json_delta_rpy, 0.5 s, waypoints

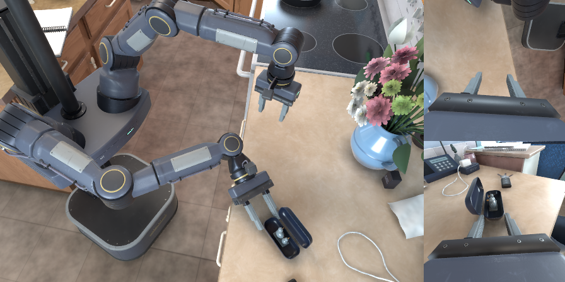R 752 -10 16, 81 -40 -43, -44 -90 0, 45. L 621 238 138, 0 0 -100, -100 2 0, 56. Camera 798 -363 791, -32 51 -80, 84 54 0

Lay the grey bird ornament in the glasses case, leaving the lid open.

{"right": {"position": {"x": -0.3, "y": -0.3, "z": -0.1}, "rotation": {"roll": -0.1, "pitch": -0.4, "yaw": 0.0}, "grip": 0.52}, "left": {"position": {"x": 0.0, "y": 0.2, "z": -0.1}}}
